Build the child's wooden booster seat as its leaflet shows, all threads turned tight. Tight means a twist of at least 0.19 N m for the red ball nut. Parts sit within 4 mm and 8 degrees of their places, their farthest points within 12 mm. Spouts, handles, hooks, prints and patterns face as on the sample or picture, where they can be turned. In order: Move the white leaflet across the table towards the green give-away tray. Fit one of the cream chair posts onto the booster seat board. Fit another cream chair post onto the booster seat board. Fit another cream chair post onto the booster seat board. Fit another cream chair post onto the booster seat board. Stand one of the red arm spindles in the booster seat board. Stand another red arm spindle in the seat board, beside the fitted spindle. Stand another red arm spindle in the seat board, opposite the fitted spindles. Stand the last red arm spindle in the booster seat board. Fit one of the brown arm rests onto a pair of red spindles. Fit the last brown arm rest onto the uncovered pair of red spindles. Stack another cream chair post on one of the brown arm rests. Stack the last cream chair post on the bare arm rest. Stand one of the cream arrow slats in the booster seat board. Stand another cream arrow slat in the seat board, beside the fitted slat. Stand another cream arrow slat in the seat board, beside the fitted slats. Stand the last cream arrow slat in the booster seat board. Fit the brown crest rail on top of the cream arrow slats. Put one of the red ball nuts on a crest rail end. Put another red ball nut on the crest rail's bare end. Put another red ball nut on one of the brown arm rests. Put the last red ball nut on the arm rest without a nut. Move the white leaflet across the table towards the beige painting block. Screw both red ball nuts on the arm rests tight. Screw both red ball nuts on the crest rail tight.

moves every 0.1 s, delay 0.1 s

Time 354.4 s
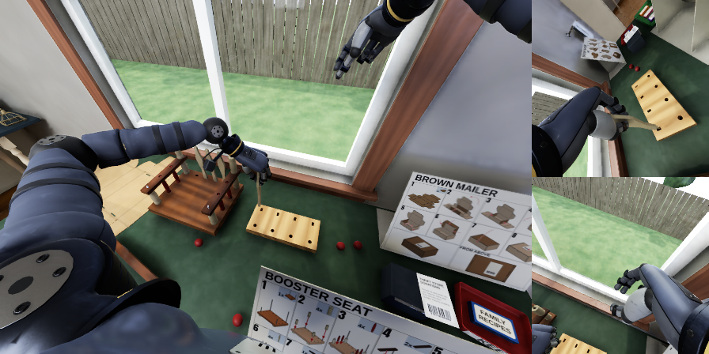C546 R546533373464592515531497595026t515526624i524567625m506567625r490540566l479539560e591517274 L493612358509598517403505526004t515463624i524445626m507444625r490459557l479460552e397559321 E524546

L483455482500484500500
L476460490499483500500m500505498r500498499l500499499
L468466499499483500500
L461475509499483500500
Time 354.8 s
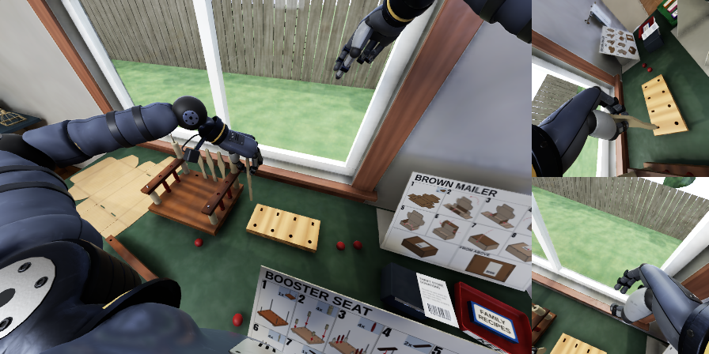C546 R546533373464592515531497595026t515526624i524567625m506567625r490540566l479539560e591517274 L483591351505598519400505498004t515463624i524445626m506444625r490457556l478459551e384552308 E524546

L457483517499483501500
L456489522500484501500
L456493525500486500500
L455495526500486500500
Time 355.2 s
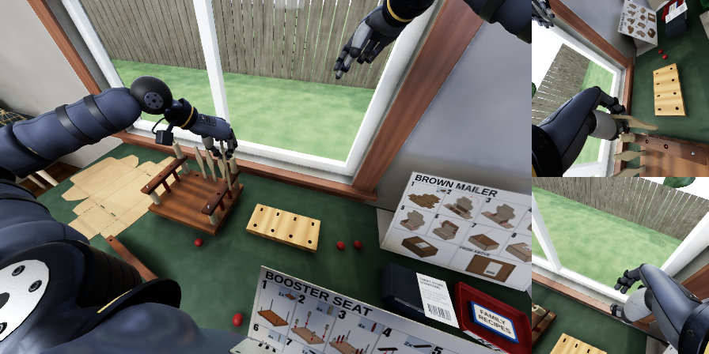C546 R546533373464592515531497595026t515526624i524567625m506567625r490540566l479539560e591517274 L467584357500598520403505476004t515463624i524445626m506444625r490457555l478458550e379552300 E524546

L455495525500485501500
L455495525500485501500
L455495526500486501500
L455494526500486501500
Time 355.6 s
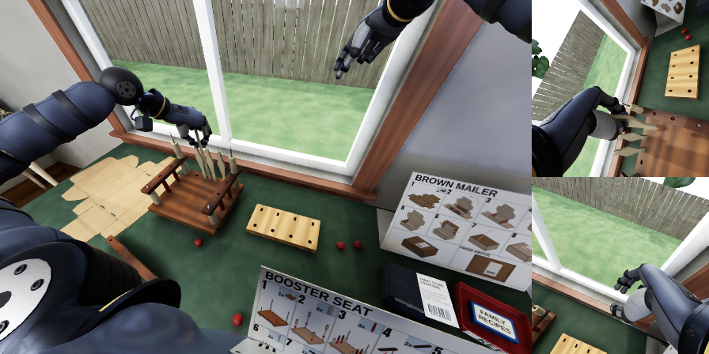C546 R546533373464592515531497595026t515526624i524567625m506567625r490540566l479539560e591517274 L446582369496598518411505455004t515463624i524445626m506444625r490457555l478458550e375553293 E524546

L456494526500485500500
L456495526501485500500
L457497526501485501500
L462505527500484501500
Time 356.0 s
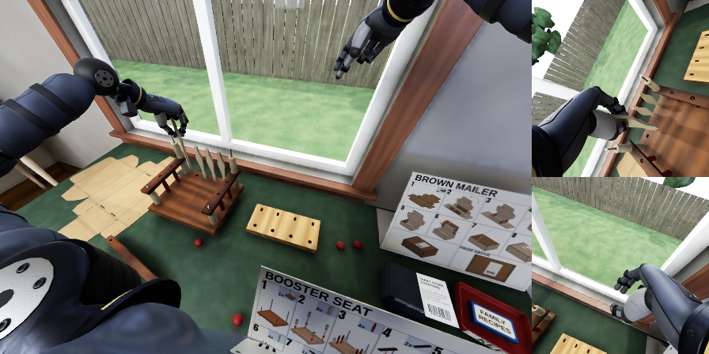C546 R546533373464592515531497595026t515526624i524567625m506567625r490540566l479539560e591517274 L424579382491598517425505434004t515463624i524445626m506444625r490457555l478458550e375553291 E524546

L470514529500483501500
L483527530500482501500
L495537528501482500500
L505543525501484500500
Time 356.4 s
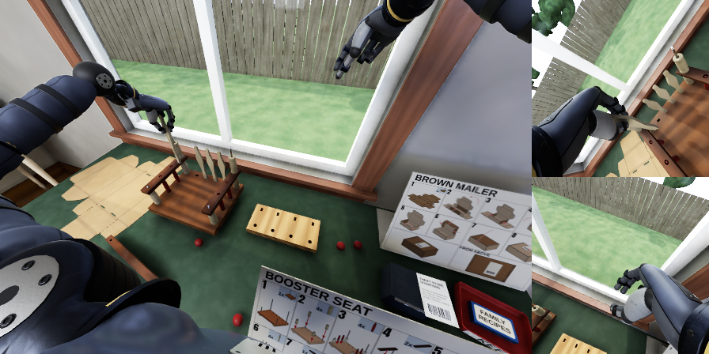C546 R546533373464592515531497595026t515526624i524567625m506567625r490540566l479539560e591517274 L412588394487598513445504416004t515463624i524445626m506444625r490457555l478458550e377553296 E524546

L511545523501485501500
L513544519501487501500
Re500501500 L512542515500490500500e512503518
L508533509500494500500
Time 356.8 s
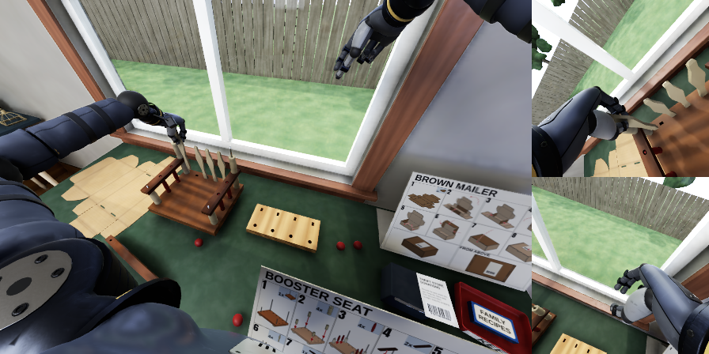C546 R546533373464592515531497595026t515526624i524567625m506567625r490540566l479539560e591517274 L416607404484598510464504407004t515463624i524445626m506444625r490457555l478458550e382555305 E524546

L503520504
L501511499
hold
hold
